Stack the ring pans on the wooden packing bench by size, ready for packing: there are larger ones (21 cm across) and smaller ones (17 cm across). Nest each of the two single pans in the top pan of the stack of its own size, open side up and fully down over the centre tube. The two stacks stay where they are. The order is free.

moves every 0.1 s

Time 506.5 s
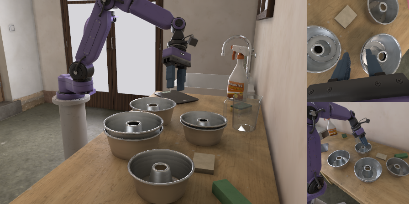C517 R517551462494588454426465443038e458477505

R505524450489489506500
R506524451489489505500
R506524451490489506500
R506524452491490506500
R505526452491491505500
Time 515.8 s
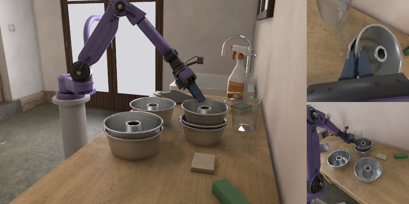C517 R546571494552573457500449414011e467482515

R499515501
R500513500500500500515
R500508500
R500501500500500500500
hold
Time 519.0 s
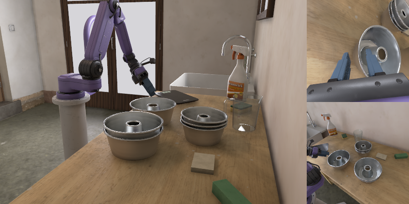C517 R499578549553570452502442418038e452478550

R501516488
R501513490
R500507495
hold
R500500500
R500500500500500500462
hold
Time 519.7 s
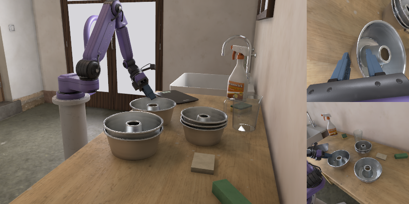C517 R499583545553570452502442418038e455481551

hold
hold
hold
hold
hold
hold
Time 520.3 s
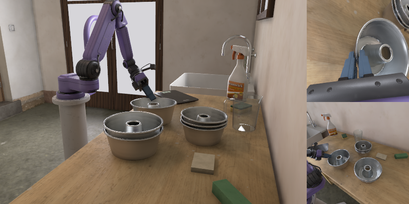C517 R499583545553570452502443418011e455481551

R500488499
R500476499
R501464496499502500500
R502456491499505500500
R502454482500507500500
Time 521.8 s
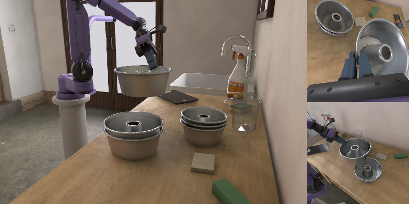C517 R500538495527571435463446425011e427469512

R491502450499510500500
R490513455499509500500
R490522462500508500500
R493524476500505500500
R496522490499503500500
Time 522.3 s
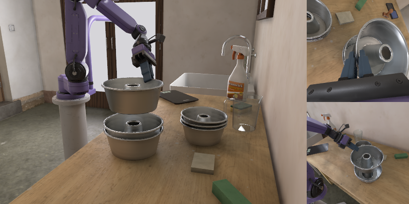C517 R495547475518572432453446430011e428469510

R499513498
R500504500
hold
hold
R500509500501500500500
R500520499503500500500
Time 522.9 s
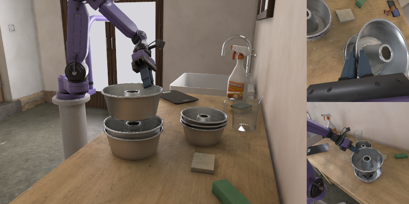C517 R495551475518572433452446430011e431469510

R499527499503500499500
R499530500503500499500
R500528500
R500523500501500500500
R500518500
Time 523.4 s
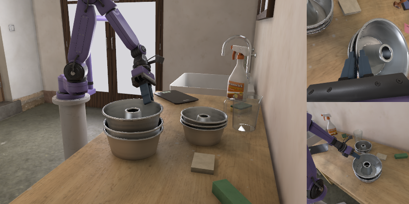C517 R495566474519575436452451428011e441471509

R500515500500500500515e510506497
R500508501e505504498
hold
hold
hold
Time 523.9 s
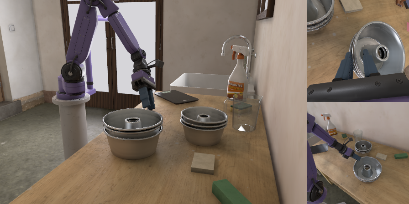C517 R495570474519575436452451428026e444473509

hold
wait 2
R503492504
R505482508500500500540
R506470509500500500540
R507461509500500500540
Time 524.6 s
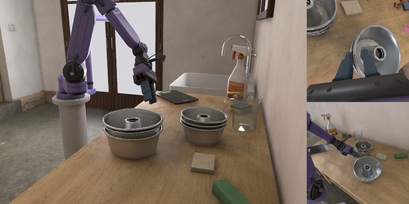C517 R496564477519575436452451428026e439471510

R506458508500500500540
R504459506500500500538
R503466504
R502477503
R501488501
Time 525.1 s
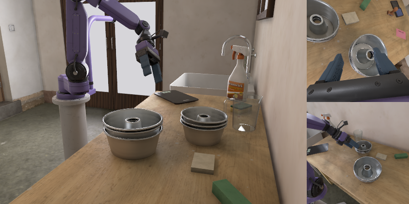C517 R499543480519575437452451427087e428469510

hold
hold
hold
hold
hold
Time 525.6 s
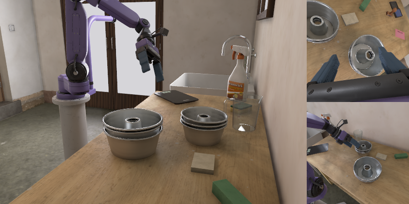C517 R499542480519575436452451428094e428469510

hold
hold
hold
hold
hold
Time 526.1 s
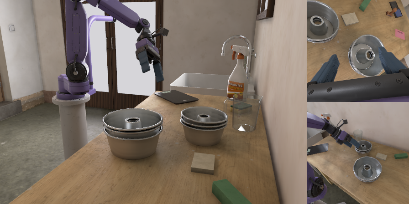C517 R499542480519575436452451428094e428469510

done
